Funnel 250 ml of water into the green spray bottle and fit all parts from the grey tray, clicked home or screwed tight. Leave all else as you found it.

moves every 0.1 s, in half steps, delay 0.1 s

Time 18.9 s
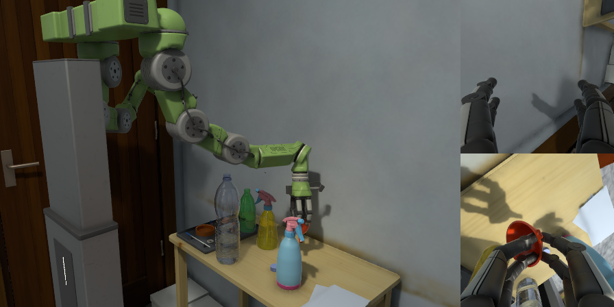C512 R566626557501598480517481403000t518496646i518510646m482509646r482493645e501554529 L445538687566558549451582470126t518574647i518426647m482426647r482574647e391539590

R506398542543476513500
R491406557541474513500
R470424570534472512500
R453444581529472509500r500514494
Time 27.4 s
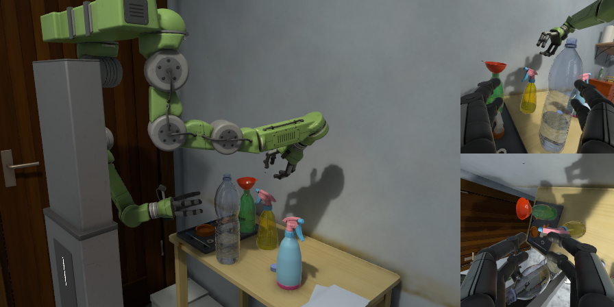C512 R542583573456572555565567464032t518476647i518524647m482524646r482476647e496542514 L472615565599488509508490401120t518568647i518432646m482432646r482568646e376555576

L536524444511522529500
L522514464506514517500
L510504483502508508500
L502500497
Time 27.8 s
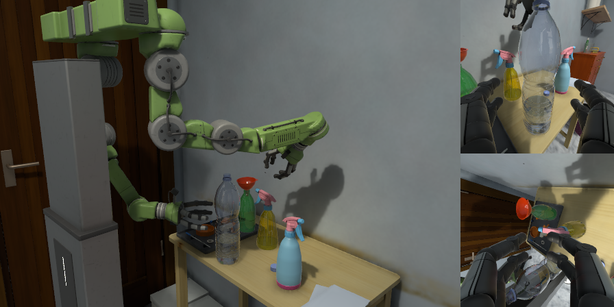C512 R542582573457571555565567464032t518476647i518524647m482524646r482476647e496542514 L480621553599509494493500400120t518568647i518432646m482432646r482568646e378552574

hold
hold
hold
hold
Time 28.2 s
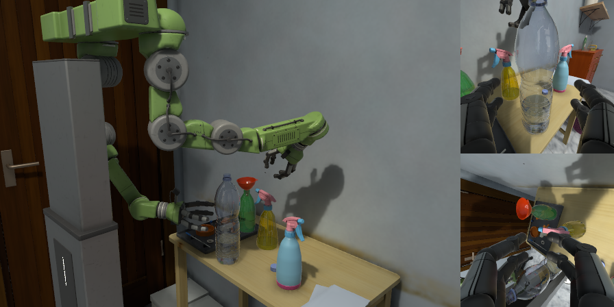C512 R542582573457571555565567464032t518476647i518524647m482524646r482476647e496542514 L480621552599510492492500400120t518568647i518432646m482432646r482568646e378551574

hold
R497498501
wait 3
L516498500
L535498499
L548498497e520514488
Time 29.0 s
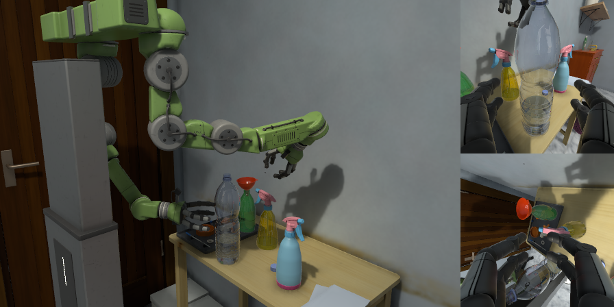C512 R542582573457572555565567464032t518476647i518524647m482524646r482476647e496542514 L483621552599510492492500400120t518568647i518432646m482432646r482568646e379551573

Re500502500 L548500497e518520492
L548500497
L546498496
L544498495
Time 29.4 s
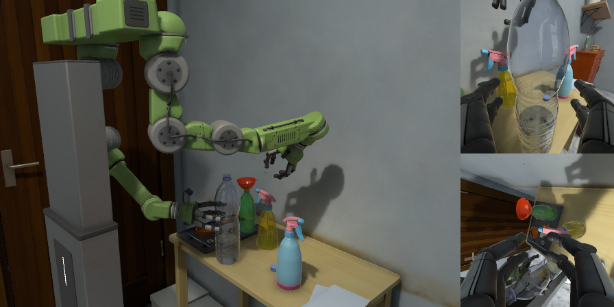C512 R542582573457571555565567464032t518476647i518524647m482524646r482476647e496542514 L494621552599510492492500400120t518568647i518432646m482432646r482568646e384555571

L541498496
L536500497
L531498497
L523498497
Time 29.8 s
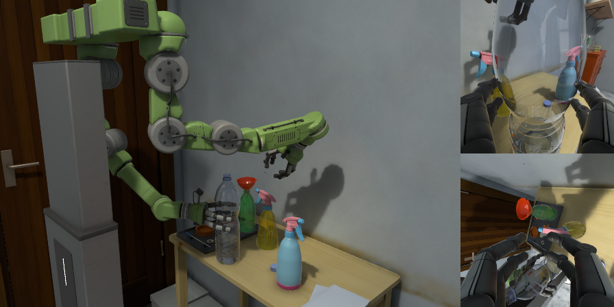C512 R542582573457571555565567464032t518476647i518524647m482524646r482476647e496542514 L502621551599510492492500400120t518568647i518432646m482432646r482568646e390557569

L517498498
L507500499
L503498499
hold
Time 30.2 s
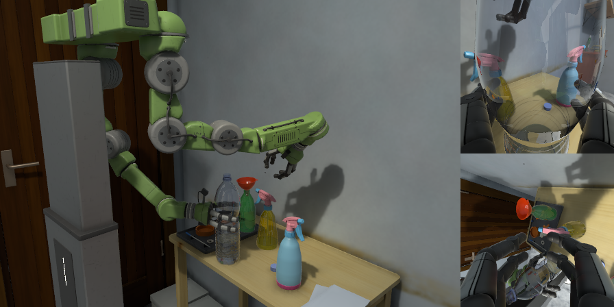C512 R542582573457571555565567464032t518476647i518524647m482524646r482476647e496542514 L506621551599510492492500400120t518568647i518432646m482432646r482568646e393558569

hold
hold
hold
L496500500
L495500502
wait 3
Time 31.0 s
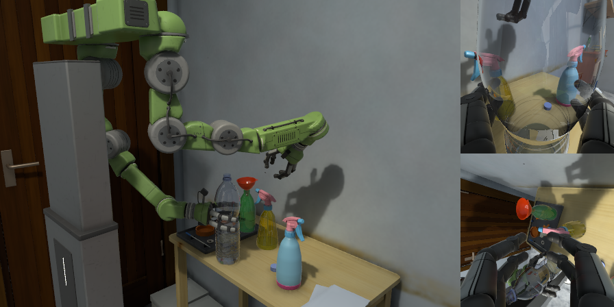C512 R542582573457571555565567464032t518476647i518524647m482524646r482476647e496542514 L506621551599510492492500400120t518568647i518432646m482432646r482568646e393558569

Lt500494500i500506500m500506500r500494500
hold
Lt500495500i500505500m500505500r500495500
Li500505500m500505500r500495500
Lt500499500i500505500m500505500r500495500
Lt500498500i500505500m500505500r500495500
Lt500497500i500505500m500505500r500495500
Lt500496500i500506500m500505500r500495500
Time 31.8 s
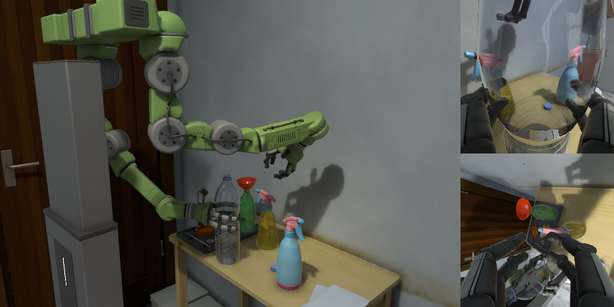C512 R542582573457571555565567464032t518476647i518524647m482524646r482476647e496542514 L506621551599510492492500400101t518560647i518443646m482443646r482557646e393558569

Lt500496500i500506500m500506500r500495500
Lt500496500i500506500m500506500r500494500
Lt500496500i500506500m500506500r500494500
Lt500496500i500506500m500506500r500494500
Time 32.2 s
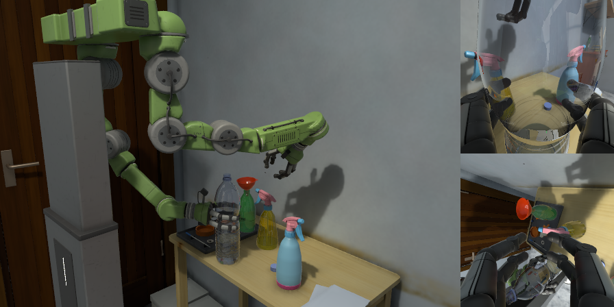C512 R542582573457571555565567464032t518476647i518524647m482524646r482476647e496542514 L506621551599510492492500400089t518555647i518450646m482450646r482551646e393558569

Lt500496500i500506500m500506500r500494500
Lt500496500i500505500m500505500r500495500
Lt500496500i500505500m500505500r500495500
Lt500495500i500505500m500505500r500495500
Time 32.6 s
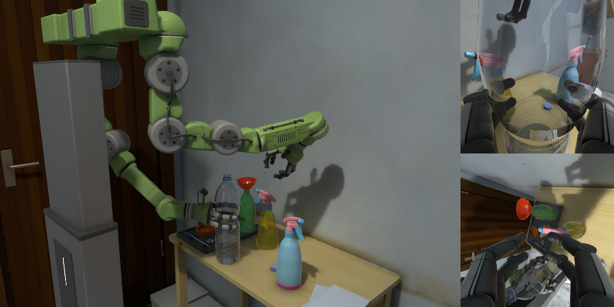C512 R542582573457571555565567464032t518476647i518524647m482524646r482476647e496542514 L506621551599510492492500400078t518550647i518456646m482456646r482544646e393558569

Lt500495500i500505500m500505500r500495500
Lt500495500i500505500m500505500r500495500
Lt500495500i500505500m500505500r500495500
Lt500501500i500505500m500505500r500495500
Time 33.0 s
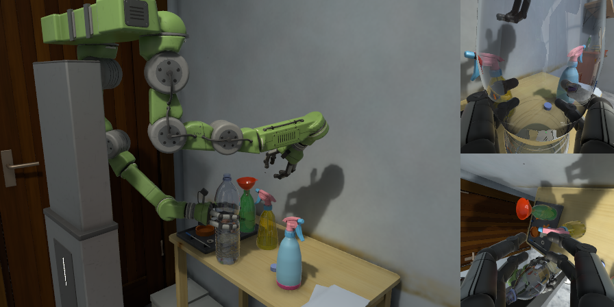C512 R542582573457571555565567464032t518476647i518524647m482524646r482476647e496542514 L506621551599510492492500400067t518545647i518462646m482462646r482538646e393558569

Li500505500m500505500r500495500
Li500505500m500500501r500495500
Lt500496500i500503500m500503500r500496500
Lt500489499i500513497m500514497r500486497
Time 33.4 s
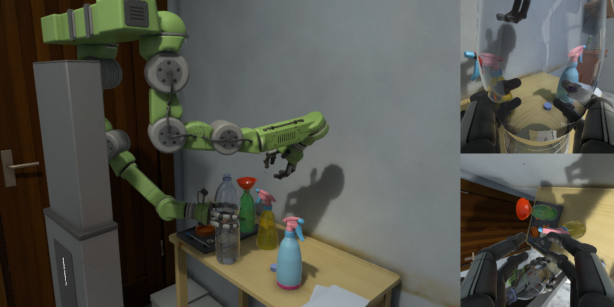C512 R542582573457571555565567464032t518476647i518524647m482524646r482476647e496542514 L506621551599510492492500400064t518546647i518466646m482464647r482536647e393558569

Lt500482498i500522494m500524494r500476494
Lt500482498i500525493m500526493r500473493
Lt500485498
Lt500488499i500523494
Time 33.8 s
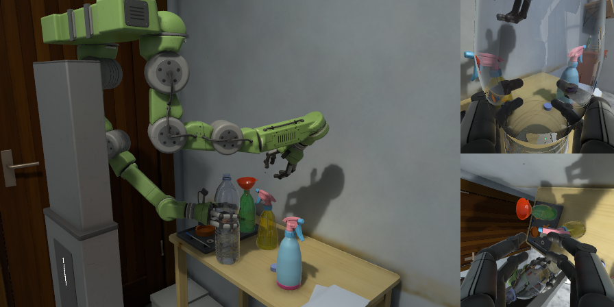C512 R542582573457571555565567464032t518476647i518524647m482524646r482476647e496542514 L506621551599510492492500400052t518538646i518470645m482468646r482532646e393558569

R496498500 Lm500524493
hold
hold
Lt500495500i500509499m500510498r500489498
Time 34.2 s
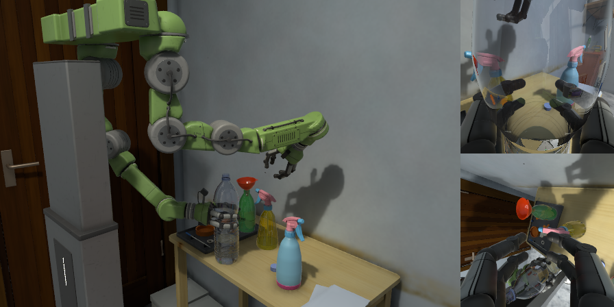C512 R542582573457571555565567464032t518476647i518524647m482524646r482476647e496542514 L506621551599510492492500400047t518536645i518473644m482472645r482530645e393558569

Lt500500499i500501500m500500501r500499500
Lt500501500i500499500m500499500r500501500
Lt500501500i500499500m500499500r500501500
Lt500501501i500499500m500499500r500501500
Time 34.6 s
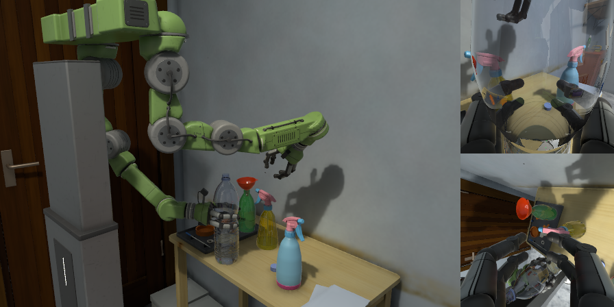C512 R542582573457571555565567464032t518476647i518524647m482524646r482476647e496542514 L506621551599510492492500400053t518539645i518470645m482469646r482532646e393558569

Lt500501500i500499500m500498500r500501500
Lt500508501i500487501m500487500r500511501
Lt500515500i500478501m500478499r500519500
Lt500522500i500472500m500478500r500523500
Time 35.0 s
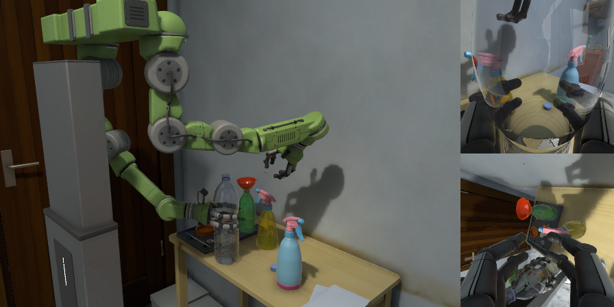C512 R542582573457571555565567464032t518476647i518524647m482524646r482476647e496542514 L506622551599510492492500400066t518545646i518463646m482462646r482539647e393558569

Lt500518500i500479500m500481500r500519500
Lt500513500i500484500m500483500r500517500
Lt500508500i500491500
Lt500503500
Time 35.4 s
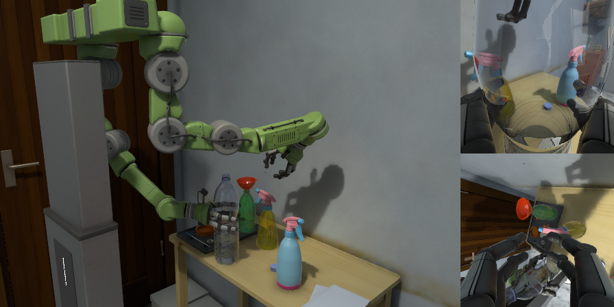C512 R542582573457571555565567464032t518476647i518524647m482524646r482476647e496542514 L506621551599510492492500400116t518567646i518436646m482437647r482564647e393558569

Lt500499500m500498500
Lt500497500
hold
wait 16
L486498501
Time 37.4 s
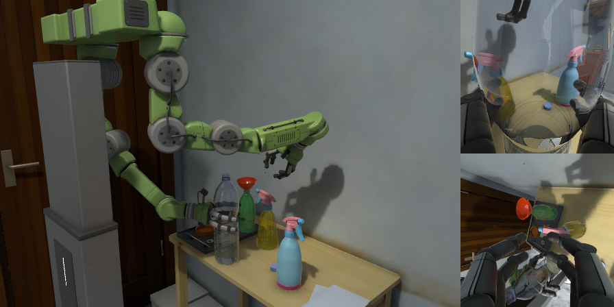C512 R542582573457571555565567464032t518476647i518524647m482524646r482476647e496542514 L506621551599510492492500400117t518567646i518433646m482433646r482567647e393558569

L461498504
L438500504
Re500498500 L422498505e435498519
L416498506494500499500
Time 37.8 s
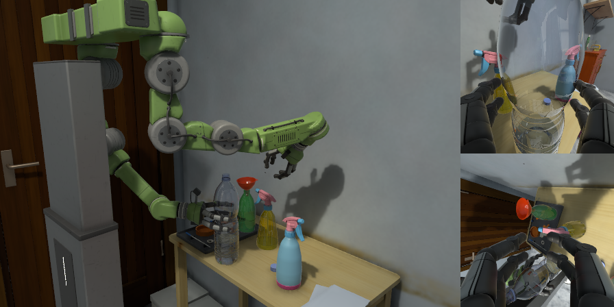C512 R542582573456571555565567464032t518476647i518524647m482524646r482476647e496542514 L497621552599511492492500400117t518567646i518433646m482433646r482567647e388556570

L415500508484498500500
L431498505465496501500
L451500502442494505500
L465500501428492506500
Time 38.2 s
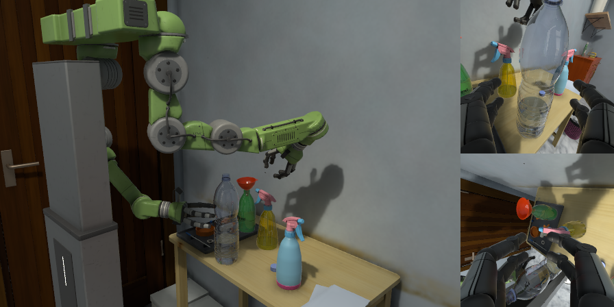C512 R542582573457571555565567464032t518476647i518524647m482524646r482476647e496542514 L481621553599511492494482402117t518567646i518433646m482433646r482567647e375555575

L469500503421492506500
L474498502421492506500
L479500500421490506500
L487500499421490506500
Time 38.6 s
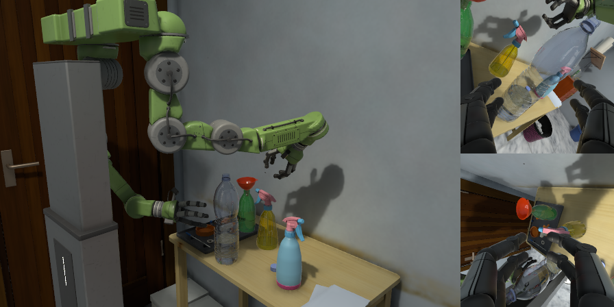C512 R542582573457571555565567464032t518476647i518524647m482524646r482476647e496542514 L476621553599512492502431427117t518567646i518433646m482433646r482567647e368555578

L494498499422490505500e494504503
L498498499422490505500
L499498497419490505500
L499500497419492505500
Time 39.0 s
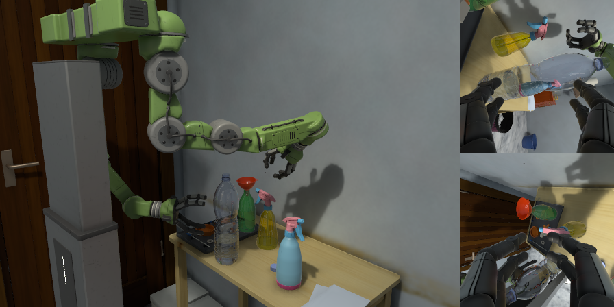C512 R542582573457571555565567464032t518476647i518524647m482524646r482476647e496542514 L475621554599511493509403477117t518567646i518433646m482433646r482567647e367556580

L497500498421492506500
L497498498422490505500
L497498498422490505500
L501500498421492506500
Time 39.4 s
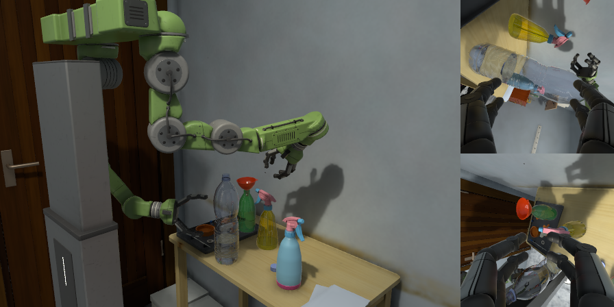C512 R542582573457571555565567464032t518476647i518524647m482524646r482476647e496542514 L474621553599510493512407536117t518567646i518433646m482433646r482567647e365559581

L505500498421492506500
L513500498422490505500e507506495
Re500496500 L521498496422488505500e513510493
L526498494422488505500
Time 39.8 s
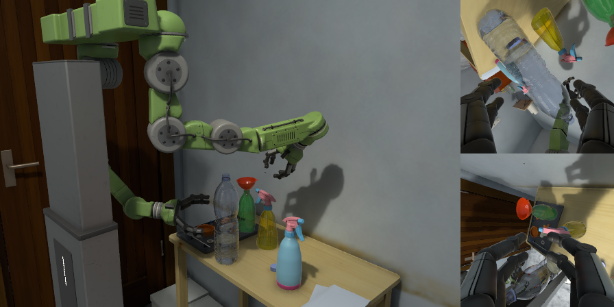C512 R542582573457571555565567464032t518476647i518524647m482524646r482476647e496541514 L477621553599510494511443581117t518567646i518433646m482433646r482567647e364561581

L526500494425488504500
L523498497435490502500
L518500496449494501500
L510500499470496501500
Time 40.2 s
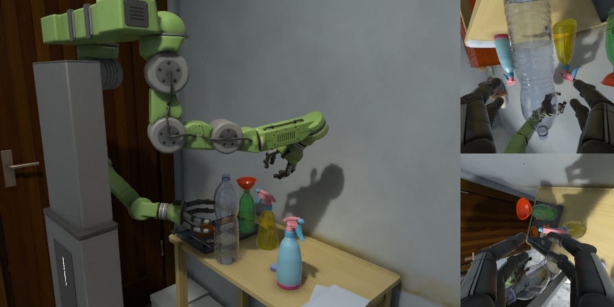C512 R542582573457571555565567464032t518476647i518524647m482524646r482476647e496541514 L482621552599510497504491599117t518567646i518433646m482433646r482567647e367565580

L503498499487498502500
L498498499
hold
hold
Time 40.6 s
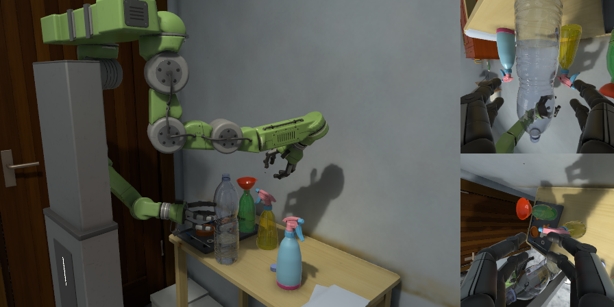C512 R542582573457571555565567464032t518476647i518524647m482524646r482476647e496541514 L483621552599510497503500600117t518567646i518433646m482433646r482567647e368565579

L518500496500496500500
L540500495500492500500
L553500495500490500500
L555500496502490501500
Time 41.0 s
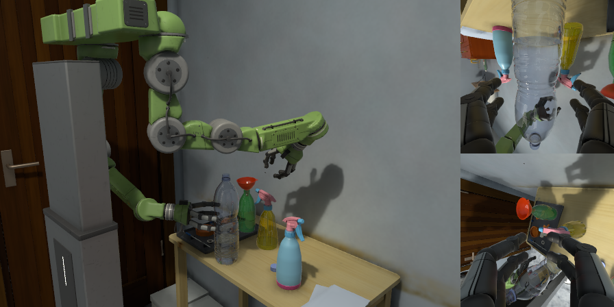C512 R542582573457572555565567464032t518476647i518524647m482524646r482476647e496541514 L489621552599510501499500600117t518567646i518433646m482433646r482567647e371566578

L552498497502492501500
L548498499
L540500502500498500500e537498479
L533500502500498500500e532496484
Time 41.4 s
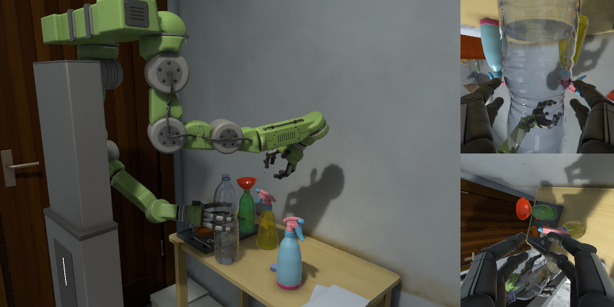C512 R542582573457571555565567464032t518476647i518524647m482524646r482476647e496541514 L500621551599510505495500600117t518567646i518433646m482433646r482567647e380568573

L526498503e525498489
L520500502e517502491
L512498500e510500494
Le504500497
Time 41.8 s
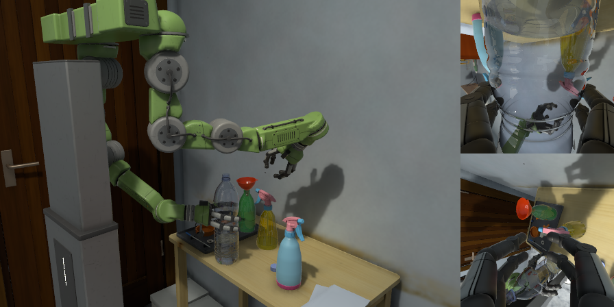C512 R542582573457571555565567464032t518476647i518524647m482524646r482476647e496541514 L506622552599510506494499600117t518567646i518433646m482433646r482567647e386568570

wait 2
Lt500497500i500504500m500503500r500497500
Lt500495500i500506500m500505500r500495500
Li500506500m500505500
Lt500497500i500506500m500505500r500496500
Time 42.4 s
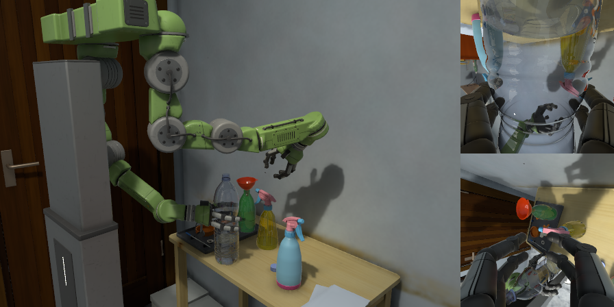C512 R542582573457571555565567464032t518476647i518524647m482524646r482476647e496541514 L506622552599510506494500600111t518564646i518437646m482436647r482564647e387568570

Lt500498500i500506500m500505500r500496500
Lt500498500i500506500m500505500r500496500
Lt500497500i500506500m500505500r500495500
Lt500497500i500506500m500505500r500495500
Lt500496500i500506500m500505500r500495500
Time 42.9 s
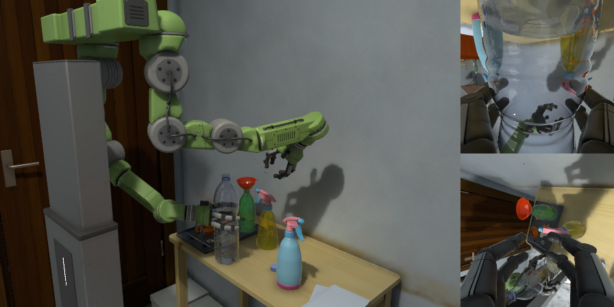C512 R542582573457571555565567464032t518476647i518524647m482524646r482476647e496541514 L506622552599510506494500600097t518559646i518446646m482443646r482558647e387568570

Lt500496500i500506500m500506500r500495500
Lt500496500i500506500m500506500r500495500
Lt500496500i500506500m500506500r500495500
Lt500496500i500506500m500506500r500495500
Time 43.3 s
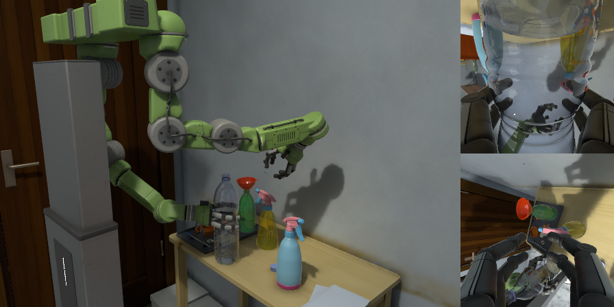C512 R542582573457571555565567464032t518476647i518524647m482524646r482476647e496541514 L506622552599510506494500600085t518554646i518453646m482450646r482552647e387568570

Lt500496500i500506500m500505500r500495500
Lt500496500i500505500m500505500r500495500
Lt500495500i500505500m500505500r500495500
Lt500495500i500505500m500501500r500495500
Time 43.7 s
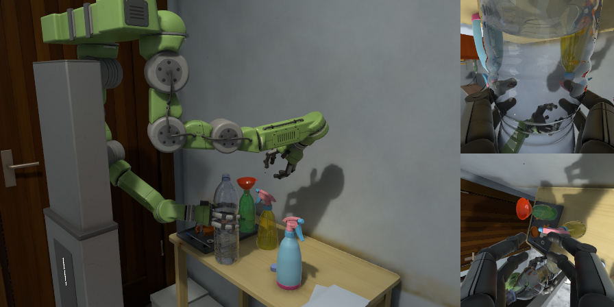C512 R542582573457571555565567464032t518476647i518524647m482524646r482476647e496541514 L506622552599510506494500600074t518549646i518460646m482456646r482546647e387568570

Lt500496500i500505500m500499500r500501500
Lt500495500i500505500
Lt500495500i500505500
Lt500495500i500505500
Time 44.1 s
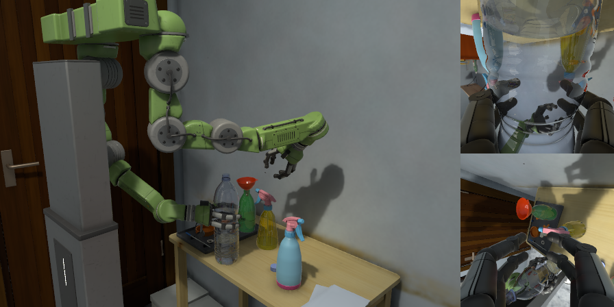C512 R542582573457571555565567464032t518476647i518524647m482524646r482476647e496541514 L506622552599510506494500600062t518543646i518465646m482457646r482544647e387568570

Lt500495500i500505500
Lt500497500m500505500r500495500
Lt500491499i500513498m500516499r500484499
Lt500484497i500522494m500525496r500474496
